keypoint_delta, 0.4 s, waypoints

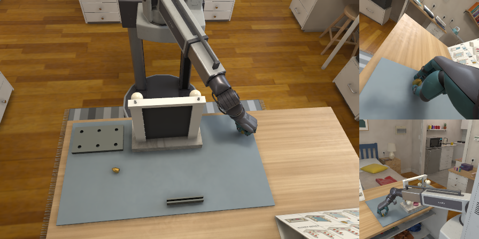R 336 942 587, 0 100 0, 97 0 -24, 13, tips 15 33 121, 24 61 122, 6 61 122, -8 28 66, -17 30 57. Base. Camera 973, 4 83 56, 100 -5 0

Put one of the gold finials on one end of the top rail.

R474422489507499507480500507t501510497i499496499m500495498r500500497l500501500 B500500500
